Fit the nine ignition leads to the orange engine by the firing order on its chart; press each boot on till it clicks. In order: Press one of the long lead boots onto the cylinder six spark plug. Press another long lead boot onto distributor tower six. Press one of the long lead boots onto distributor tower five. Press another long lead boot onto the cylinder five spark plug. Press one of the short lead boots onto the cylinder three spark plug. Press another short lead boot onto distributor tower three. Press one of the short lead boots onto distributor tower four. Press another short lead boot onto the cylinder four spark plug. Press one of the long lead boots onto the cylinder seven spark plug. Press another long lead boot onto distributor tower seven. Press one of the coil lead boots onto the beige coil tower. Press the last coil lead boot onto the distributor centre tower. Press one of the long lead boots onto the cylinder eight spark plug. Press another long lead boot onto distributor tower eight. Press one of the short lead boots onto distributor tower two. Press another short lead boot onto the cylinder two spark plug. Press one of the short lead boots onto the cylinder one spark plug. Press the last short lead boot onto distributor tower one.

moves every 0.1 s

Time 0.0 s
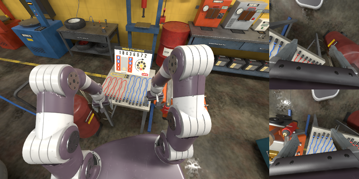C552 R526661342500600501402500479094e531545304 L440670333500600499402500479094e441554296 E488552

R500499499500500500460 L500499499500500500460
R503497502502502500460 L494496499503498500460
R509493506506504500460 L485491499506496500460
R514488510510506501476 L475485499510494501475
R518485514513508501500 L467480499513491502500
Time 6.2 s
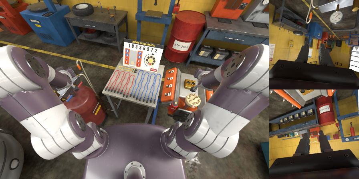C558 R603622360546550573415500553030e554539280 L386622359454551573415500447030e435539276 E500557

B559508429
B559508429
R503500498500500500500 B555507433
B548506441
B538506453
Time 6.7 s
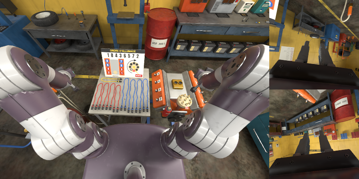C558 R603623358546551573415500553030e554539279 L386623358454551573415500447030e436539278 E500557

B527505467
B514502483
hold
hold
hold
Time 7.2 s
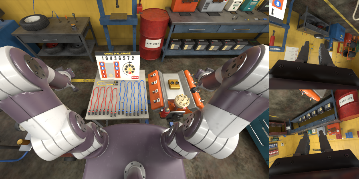C558 R603622358546550573415500553030e554539280 L386622358454550573415500447030e436539279 E500557

hold
hold
hold
hold
hold
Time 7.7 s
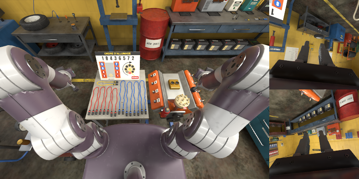C558 R603622359546551573415500553030e554539280 L386622358454551573415500447030e436539279 E500557

hold
B500505501
B500515502
B500522503
B500519502
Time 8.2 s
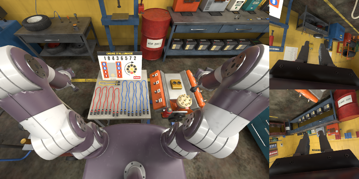C558 R602623359546551573415500553030e554539280 L385622358454551573415500447030e436539279 E500557

hold
hold
hold
hold
hold
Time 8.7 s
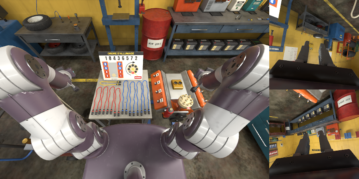C558 R603623359545551573415500553030e552539280 L385622358454550573415500447030e434539279 E500557

hold
hold
hold
hold
hold
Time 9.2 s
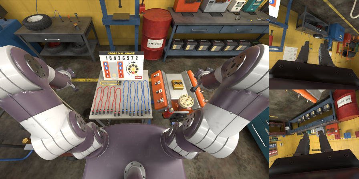C558 R603622359546550573415500553030e554539280 L386622358454551573415500447030e436539279 E500557

R489508497496498503526
R474516494492496507500
R463523492489495509500
R457527491487494511500
R454529491486493511500
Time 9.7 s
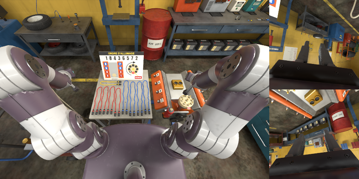C558 R587633356532568566412496546056e552538280 L386622358454551573415500447030e436539279 E500557

R454529491485492511500
R455530490484492510500
R455529489484492509500
R453528490483491508500
R453528490483491507500
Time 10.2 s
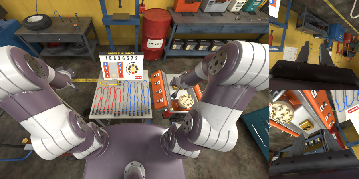C558 R564649351511588546406494535056e549540286 L386622358454551573415500447030e436539279 E500557

R453528490483491506500
R453527489483491505500
R454525489483490503500
R455525489483490503500
R457525489483490504500
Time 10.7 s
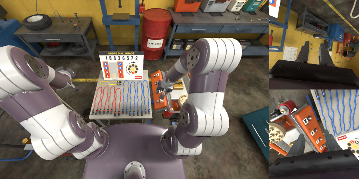C558 R541663345500598517402497520056e542545299 L386622358454551573415500447030e436539279 E500557

R459525488483490504500
R460524488483490504500
R461524488483490503500
R463527488483491502500
R465530487482492502500
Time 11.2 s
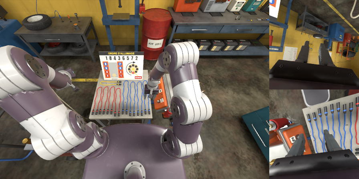C558 R520677339497599485400497504056e531558314 L386622358454551573415500447030e436539279 E500557

R471536486481495501500
R478542486482497499500
R487547486484500499500
R494549487487501499500
R499543489492501499500
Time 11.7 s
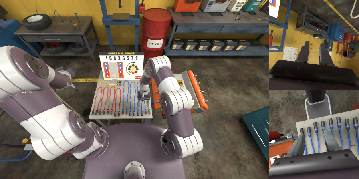C558 R512701332500590457400500502056e521583329 L386623358454551573415500447030e436539279 E500557

R501533492
R501518496
hold
hold
hold
hold
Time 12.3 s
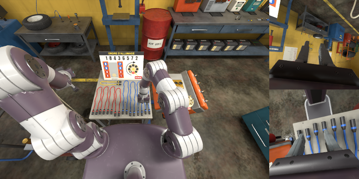C558 R512707331500590456400501502056e520592332 L386622358454551573415500447030e436539279 E500557

hold
hold
R501499499
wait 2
R500509497500500501469
R499519495501500501500
R499524494
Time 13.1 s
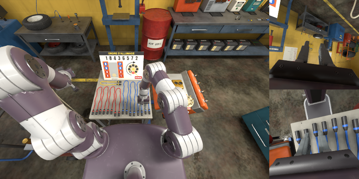C558 R512713330499590457400500502025e520595332 L386622358454551573415500447030e436539279 E500557

R499523493
R500519493501499500500
R500515492
R500513493
R501511494
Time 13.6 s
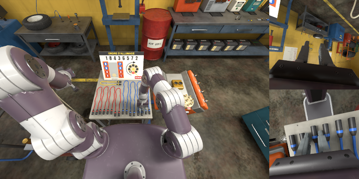C558 R511722327500590457400500501025e518603333 L386622358454551573415500447030e436539279 E500557

R501506496
R501506496500500500475
hold
hold
hold
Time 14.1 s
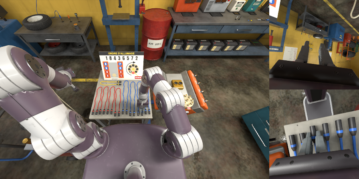C558 R511722328500591458400500501014e518603333 L386623358454551573415500447030e436539279 E500557

hold
hold
R501492498 L506501501500501500520
R501478500 L512504503499503500500
R500464505501500501500 L518506505499505500500
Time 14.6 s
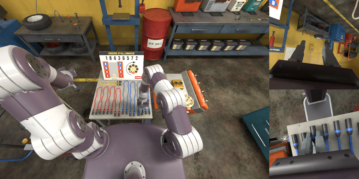C558 R511716328499591458400500501014e518599332 L389624359456551574414500449050e436539279 E500557

R500457507503498502500 L522507505499506499500
R499453512507495505500 L524508506499506499500
R498451518511492507500 L525509507498506499500
R497450522514491507500 L523509507498506499500
R497449523515490507500 L520508506499506499500
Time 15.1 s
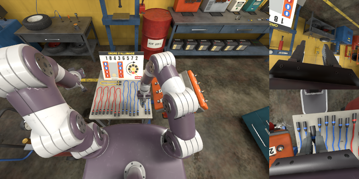C558 R510691337494597475401490488014e522575324 L401629364465554576409500458050e437540283 E500557

R497449523515489507500 L516505504500505500500
R497449522515489506500 L512503502500503500500
R497449520516490505500 L507502500
R497448519516490504500 L503500499500501500500
R497448518516489504500
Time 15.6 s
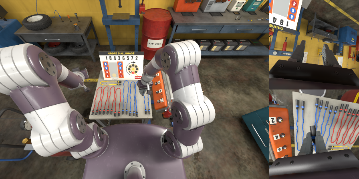C558 R508663348486599502407488466014e528553308 L405631365468555577407500462050e438541284 E500557

R497448516516489503500
R497448514516489502500
R496447514516489502500
R496447513516490501500
R497446511516490501500
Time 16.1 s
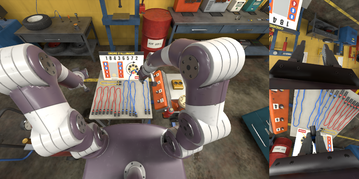C558 R506635356480594528416498446014e533540289 L404631365468555578407500462050e438541285 E500557

R497446509517490501500
R497446509517490500500
R496445509517490499500
R496445509518491499500
R496445509518492498500
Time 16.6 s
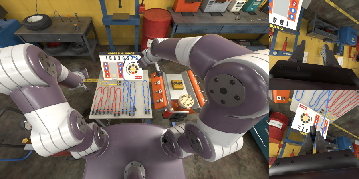C558 R504606361474582552427519434014e538535271 L404631365468555578407500462050e438541285 E500557

R497444509518492498500
R497443509518492498500
R497443509518492497500
R496443509518493496500
R496443509519494496500
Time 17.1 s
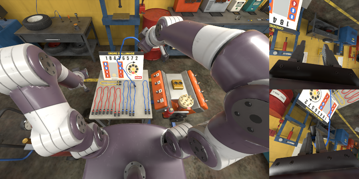C558 R502576366470563572439545435014e542533261 L404631365468555578407500462050e438541285 E500557

R497442508519494497500
R497442508519494496500
R497442508519495496500
R497444507518496496500
R498454506515497496500
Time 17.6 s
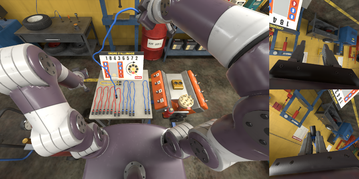C558 R500546371467540586449569448014e543533257 L405631365468555578407500462050e438541285 E500557

R498465504511498497500
R499480502507499499500
hold
hold
hold
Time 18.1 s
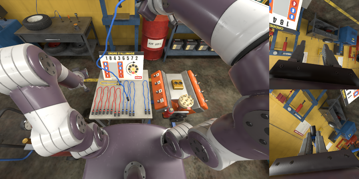C558 R499539372466533588451574454014e543533257 L405631365468555578407500462050e438541285 E500557

hold
hold
hold
hold
hold
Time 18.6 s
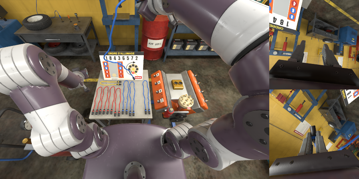C558 R499540372466533588451574454014e543533257 L405631365468555578407500462050e438541285 E500557

hold
hold
hold
hold
hold
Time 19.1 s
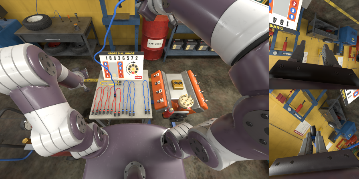C558 R499540372466533588451574454014e543533257 L405631365468555578407500462050e438541285 E500557

hold
hold
hold
hold
hold
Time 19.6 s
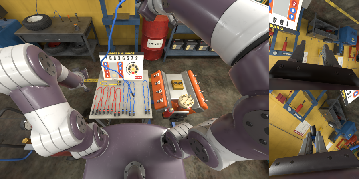C558 R499540372466533588451574454014e543533257 L405631365468555578407500462050e438541285 E500557

hold
hold
hold
hold
hold
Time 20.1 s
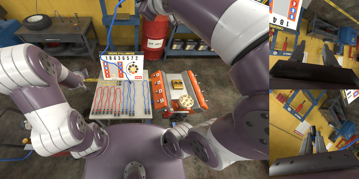C558 R499540372466533588451574454014e543533257 L405631365468555578407500462050e438541285 E500557

hold
hold
hold
hold
hold
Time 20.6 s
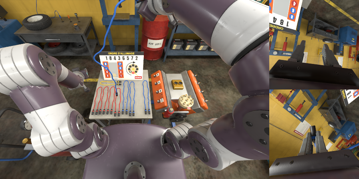C558 R499540372466533588451574454014e543533257 L405631365468555578407500462050e438541285 E500557

hold
hold
hold
hold
hold
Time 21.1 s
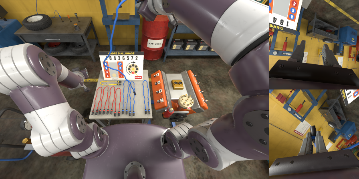C558 R499540372466533588451574454014e543533257 L405631365468555578407500462050e438541285 E500557

hold
hold
hold
hold
hold
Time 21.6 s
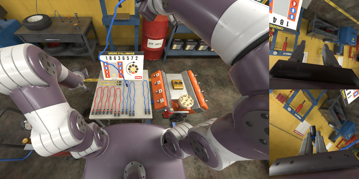C558 R499540372466533588451574454014e543533257 L405631365468555578407500462050e438541285 E500557

hold
hold
hold
hold
hold
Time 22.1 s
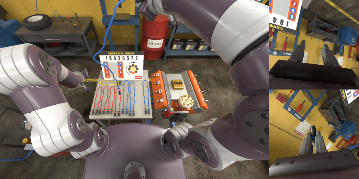C558 R499540372466533588451574454014e543533257 L405631365468555578407500462050e438541285 E500557

hold
hold
hold
hold
hold
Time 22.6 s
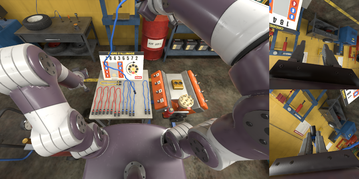C558 R499540372466533588451574454014e543533257 L405631365468555578407500462050e438541285 E500557

hold
hold
hold
hold
hold
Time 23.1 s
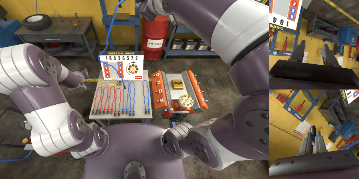C558 R499540372466533588451574454014e543533257 L405631365468555578407500462050e438541285 E500557

hold
hold
hold
hold
hold
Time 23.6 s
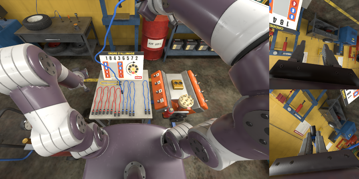C558 R499540372466533588451574454014e543533257 L405631365468555578407500462050e438541285 E500557

hold
hold
hold
hold
hold
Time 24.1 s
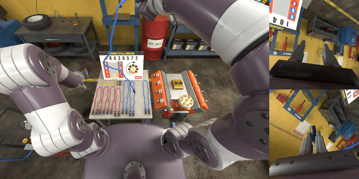C558 R499540372466533588451574454014e543533257 L405631365468555578407500462050e438541285 E500557

hold
hold
hold
hold
hold
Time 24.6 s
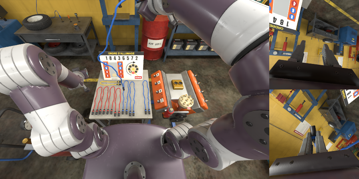C558 R499540372466533588451574454014e543533257 L405631365468555578407500462050e438541285 E500557

hold
hold
hold
hold
hold
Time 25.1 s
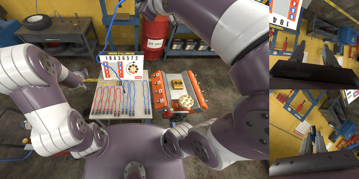C558 R499540372466533588451574454014e543533257 L405631365468555578407500462050e438541285 E500557

hold
hold
hold
hold
hold
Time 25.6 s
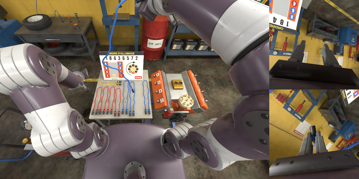C558 R499540372466533588451574454014e543533257 L405631365468555578407500462050e438541285 E500557

hold
hold
hold
hold
hold
